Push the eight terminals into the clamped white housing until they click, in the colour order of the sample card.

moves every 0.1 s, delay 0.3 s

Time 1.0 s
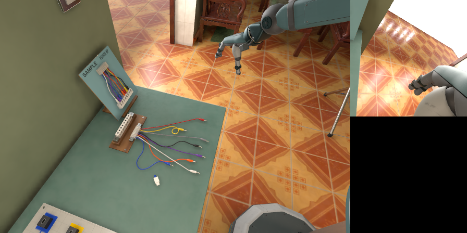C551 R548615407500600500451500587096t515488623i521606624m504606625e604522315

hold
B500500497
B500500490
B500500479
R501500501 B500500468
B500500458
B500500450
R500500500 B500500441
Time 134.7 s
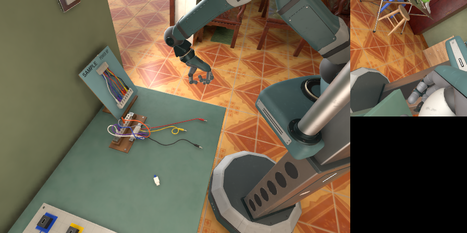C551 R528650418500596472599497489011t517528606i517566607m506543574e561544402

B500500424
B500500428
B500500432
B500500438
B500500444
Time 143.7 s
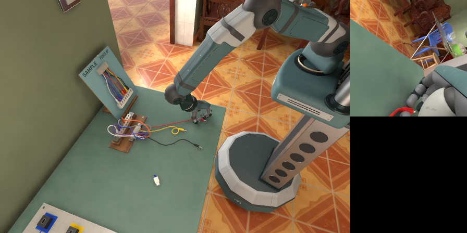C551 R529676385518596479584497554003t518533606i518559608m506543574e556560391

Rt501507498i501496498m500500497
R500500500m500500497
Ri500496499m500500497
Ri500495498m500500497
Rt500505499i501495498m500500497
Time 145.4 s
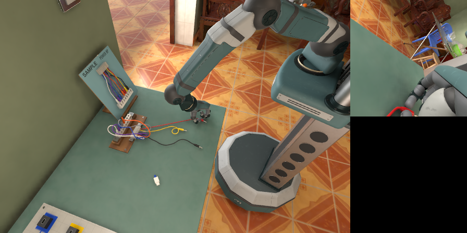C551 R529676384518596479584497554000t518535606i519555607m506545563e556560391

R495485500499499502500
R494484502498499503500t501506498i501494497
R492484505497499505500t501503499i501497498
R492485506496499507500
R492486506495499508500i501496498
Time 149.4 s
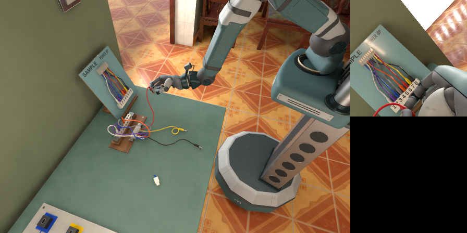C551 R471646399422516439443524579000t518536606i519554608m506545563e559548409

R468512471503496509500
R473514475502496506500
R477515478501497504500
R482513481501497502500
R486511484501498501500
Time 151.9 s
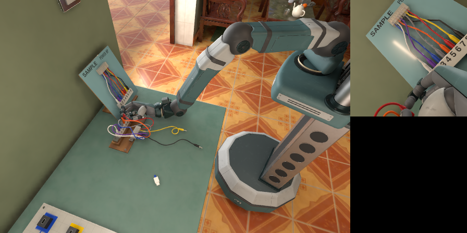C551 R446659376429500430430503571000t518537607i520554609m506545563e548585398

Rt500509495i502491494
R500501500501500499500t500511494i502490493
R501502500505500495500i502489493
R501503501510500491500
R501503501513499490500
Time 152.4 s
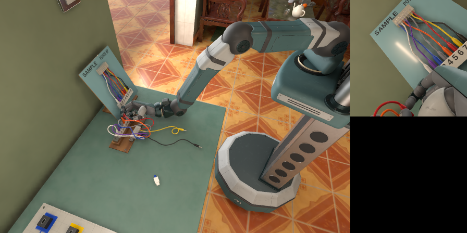C551 R446659376429504430430500571000t519537607i519554609m506545563e548585398

R501502501513499489500
R502503501513498489500
R502503501513498489500
R502503501509498493500
R501503501
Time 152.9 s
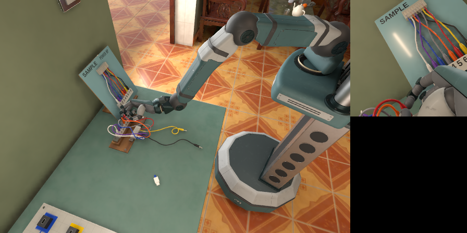C551 R446661376432527431428498570000t520536607i520554609m506545563e549577399

hold
R501503501500500499500
hold
hold
R500501501t499509495i500491495
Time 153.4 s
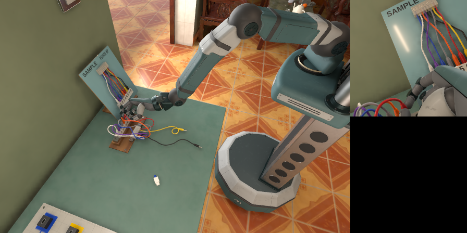C551 R446661376436539433427497568000t520536607i521554609m506545563e550572399

R500500500t500503498i500497498
R500500500t500499500i500501500
R500499500t500497500i500503500
R499496499504499500500t500494501i500505500
R499493498508497499500t499494501i499507499m500499505
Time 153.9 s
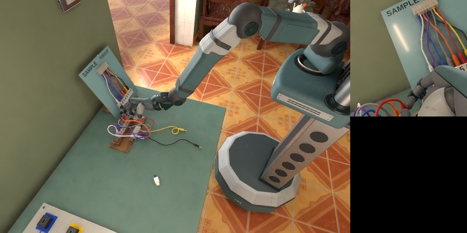C551 R446661376437539433427497568000t520536607i520554609m506545563e551572399

R499493498507498499500t499499499i499505499m500500506
R499495499i499502500m500500506
Rt499503499i499500500m500500506
Rm500499505
R500500500500500500500m500499504
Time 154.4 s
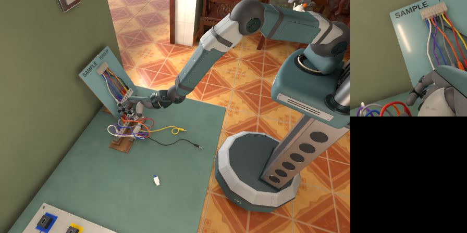C551 R446659376439545435425493566007t519531607i519561608m506545568e551569399

hold
R500500500t499504500i500495500
hold
Ri501495500
Rt500497500i501495500
R500500501t500497499i500495499
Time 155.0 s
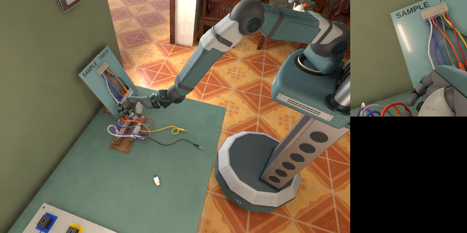C551 R446659376439545435425493566003t518534607i518560608m506543574e551569399

Rt501502497i501496497
Rt502514492i503489492m500500498
Rt503522486i504482485m500500497
Rt503524484i505479483m500500497
Rt503525483i505478483m500500497
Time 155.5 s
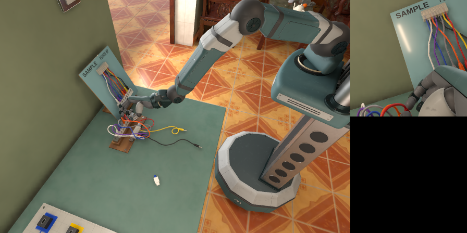C551 R446659376439545435425493566000t517534606i519553608m506544574e551569399

Rt503524484i505479483m500500497
Ri505479483m500500497
Ri505478483m500500497
R501500501
R500501500t503524483i505478482m500500497
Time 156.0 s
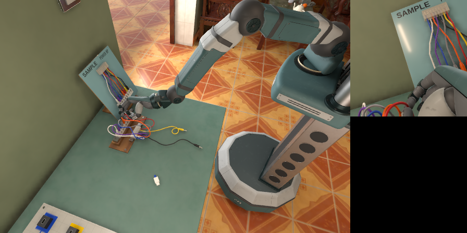C551 R446659376439545435425493566000t518538605i519552607m506544570e551569399

R499503499
R500505499i506477481m500500497
R501507500
R501510500
R502512499m500501499
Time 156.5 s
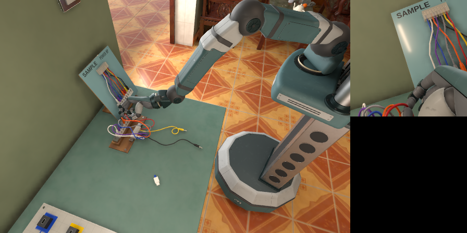C551 R445659375439545435425493566000t518538605i519552608m507544565e551569399

R502513499500500499500
R502512500
R503512500
hold
hold
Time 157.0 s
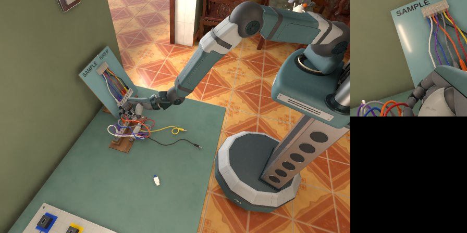C551 R445661375439545435425492565000t518539605i519552607m507545563e551571399

R502507500
R501502500
R501500500
R501498500
hold
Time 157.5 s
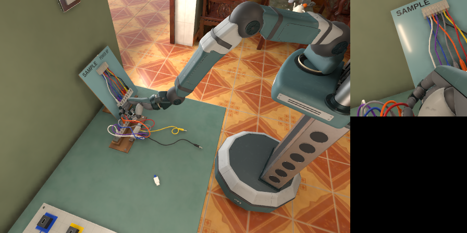C551 R445661375439545435425493565000t518539605i519552607m507545563e551571399

hold
Rt504523484i506478482
R500499501
Ri506477481
Rt503517490i504485488m500500502
R500500501t501502497i501500496m500499504
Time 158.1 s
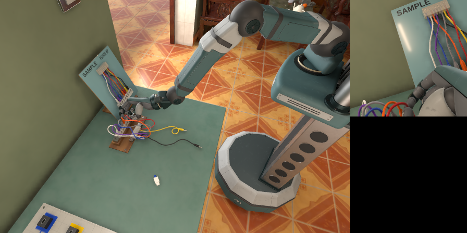C551 R446660375439545435425493565000t517539605i519552608m507545563e551570399

Rt500492502i498512499m500499509
R501499501t500489502i498513500m500499506
R502496502t500489502i498512501
R504494504t500495501i499504501m500500502
R507491508500501500500t500499500m500500504
R510488511500502499500t500501500
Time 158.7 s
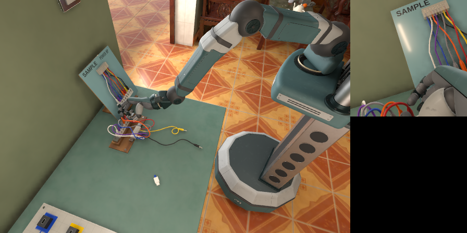C551 R446660375439545435425493566008t518531607i518564607m507543571e551570399

R511481513499502497500i500499500
R511477512498503495500
R511478509497503491500
R512483506496503488500
R514489503494504485500
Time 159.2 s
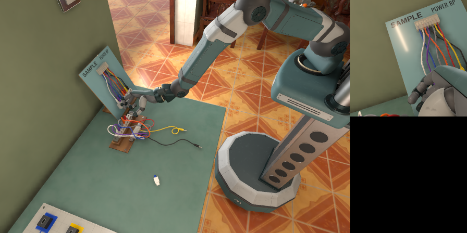C551 R450653380438546436427496568011t518528607i517566608m507543574e553562401

R515494501493505484500
R515496498492505483500
R516497497492506482500
R517498496493506482500
R517498495493507482500
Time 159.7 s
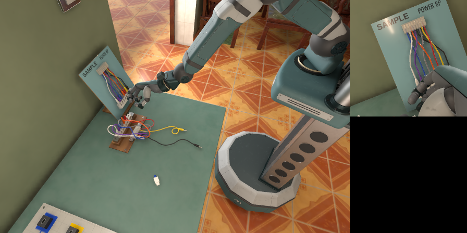C551 R457647382446553435433519572011t518529607i517565608m507543574e560548402

R517498495493508482500
R517498495494508482500
R517499495495508482500
R516499495496509483500
R516500495496509483500
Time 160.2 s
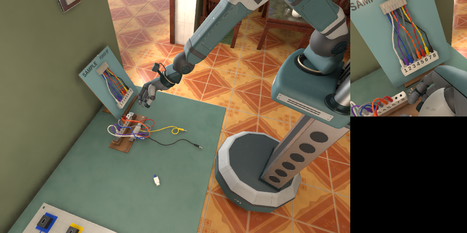C551 R466646380454559434454548575011t518529607i517565608m507543574e566540401

R517500495497510482500
R517501496498510482500
R517502496499510482500
R517504496500510483500
R517505495500510483500
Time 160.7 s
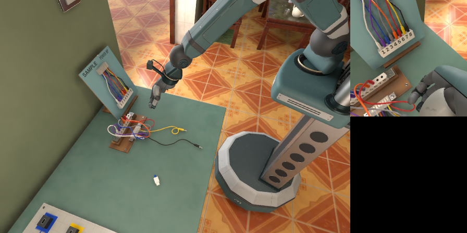C551 R474646378462566435481563575011t518529607i517565608m507543574e569537400

R518506495501510483500
R518507496502511483500
R517508496503511483500
R517508496504511483500
R517509496505510483500
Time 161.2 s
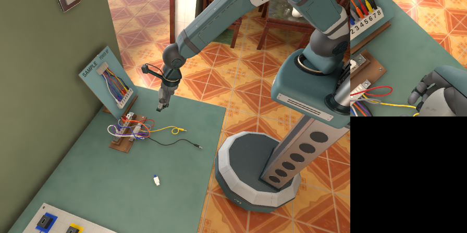C551 R485649375473576441518564575011t518529607i517565608m507543574e568539397

R516510496506510484500
R515511496506510484500
R515511496507511484500
R515511496508510484500
R514512497509510485500
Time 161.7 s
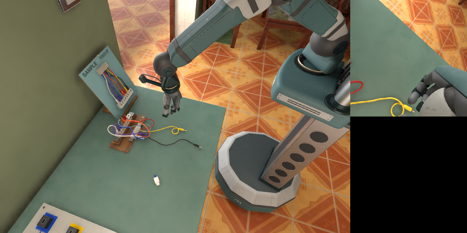C551 R494654373487586451550548572011t518529607i517565608m507543574e563546394

R512513497509509486500
R511513497509508487500
R509514498509507488500
R508514499508506490500
R506513499507505492500
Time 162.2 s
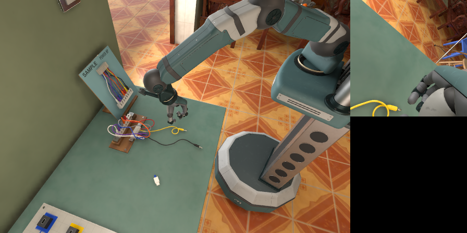C551 R501660372504594466572521567011t518529607i517565608m507543574e557559389

R505511499506504493500
R504509499505503494500
R503507500504503496500
hold
hold
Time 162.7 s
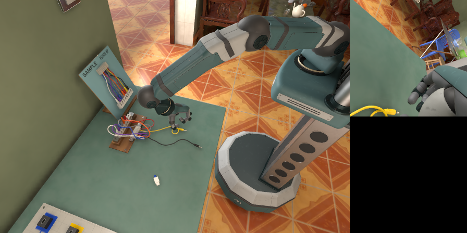C551 R506667371517596477580500561011t518529607i517565608m507543574e553574386

R500500500500500500500
hold
hold
R504503499
R508507498500499500500
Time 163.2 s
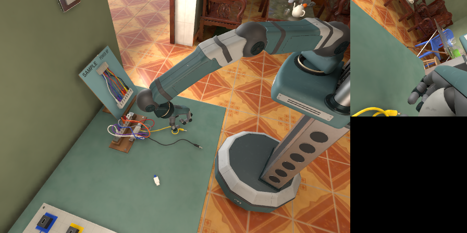C551 R506668371519596480581497559011t518529607i517565608m507543574e552579385

R509510498
R506511499500499500500
R504511500
R501511500
R498508501
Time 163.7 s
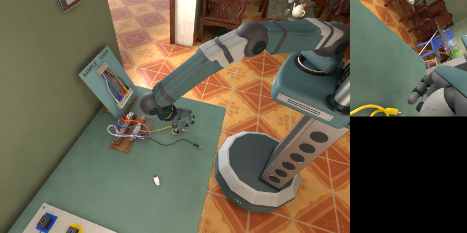C551 R509671370519596480580496560011t518529607i517565608m507543574e552578384

R495505502500501500500
R494502503
R494502502
R494501501
R495500501500501500500
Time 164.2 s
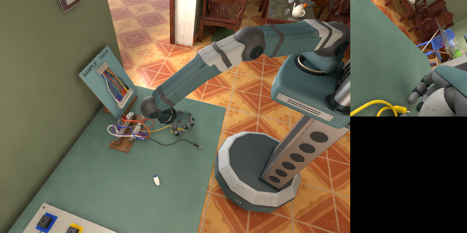C551 R508675371519596480580496559011t518529607i517565608m507543574e552581384

hold
hold
R500500500
hold
Rt500501500
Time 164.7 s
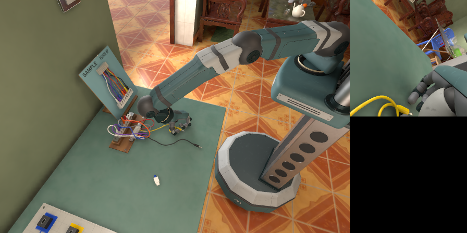C551 R506676372519596480581496559011t517529607i517565608m507543574e551585385

R500497500t500503499i500496499m500500499
R499495501t501508497i502492497m500500497
R498494501t501513494i502488494
R497495502t501510496i502491496m500500497
R496498502t500495503i499505503m500500502
R496501502500501500500i498509505
R497504502
R498505501t499496501
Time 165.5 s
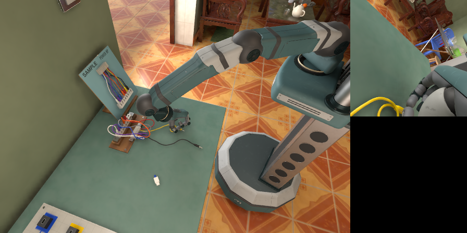C551 R505674372519596480581496559000t518539603i519556604m507543572e551585386

R500506501
R500505500
hold
hold
hold
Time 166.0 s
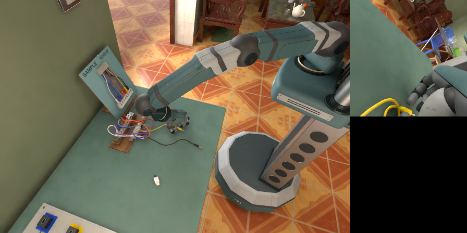C551 R504676373519596479582496558007t518531606i518563608m507543574e551588386

Rt501504501i501495500
hold
R501502500i501495500
Ri500495500
Rt500502501i500495500
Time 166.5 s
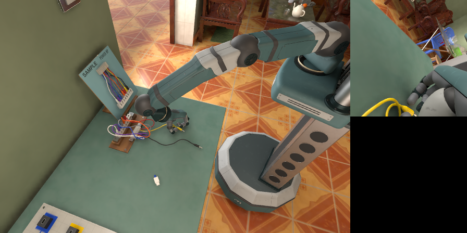C551 R504676373518596479582497558006t517532605i518563608m507543574e551589386

Ri500495500
R501503501t500498500i500499499
R501503501t501502499i501496498m500500499
Rt501504498i501494497m500500497
Rt501506498i501494497
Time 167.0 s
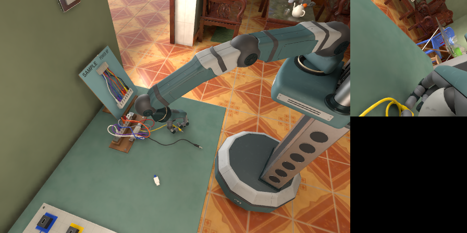C551 R503676372518596479582497558000t517536606i519555609m507543574e551588386

Rm500500497
Ri501494497m500500497
Rm500500497
Rm500500497
hold
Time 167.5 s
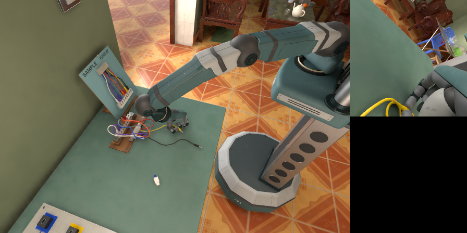C551 R504676372518596479582497558000t517535605i519554608m507543571e551589386

Rm500500497
hold
Rm500500497
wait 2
R500501501t501507498i501493496m500501499
R500498501t501508497i501492495
R499495500i502492495
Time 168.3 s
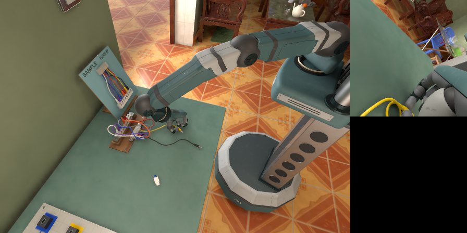C551 R504676372518596479582497558000t517535605i519554608m507543564e551589386

R499492500t501507497i501492496
R498489500t501504498i501495497m500501499
R498489500t501503499i501495498m500501500
R499493500t501504499m500500501
hold
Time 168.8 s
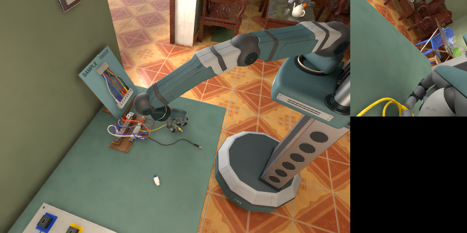C551 R503674372519596479582496558000t517536606i519554608m507544563e551588386

hold
hold
R500497501499500502500
R500495502498499503500
R500492502496498505500
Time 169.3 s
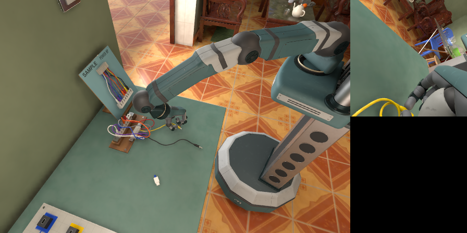C551 R503671372519596479582496558000t518535607i519554609m507545564e551586386

R500492502496498506500m500500501
R500490503495498507500i501495497
R500489503495497508500
R499488504494496510500
R499487504494496511500m500500501
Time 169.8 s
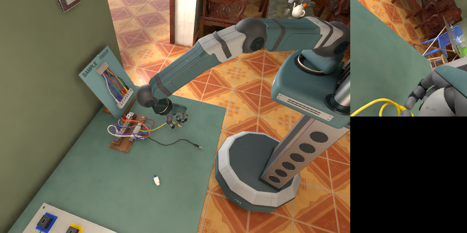C551 R502669373513596476580504559000t518535607i519554609m507545564e552576387

R499485505493495512500
R498485505493495513500
R497485506493494515500
R497486507493494516500
R497486508493493517500
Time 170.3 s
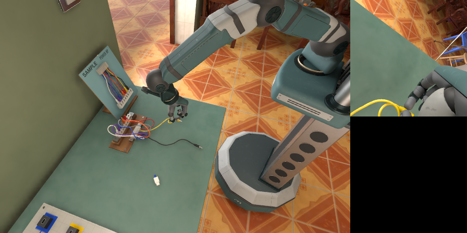C551 R501662375496593465572527564000t518535607i519553609m507545565e557558390

R496487508494493517500
R496489508495493517500
R495492508495494518500
R495494509496494518500
R494494510497493518500
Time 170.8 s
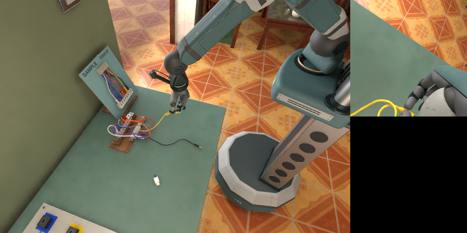C551 R498654378474584453552553566000t518535607i519553609m507545565e567540396

R494495511498493519500
R493496512498494519500
R493496513499494519500
R492496514500495519500i501496498
R491496514501495519500
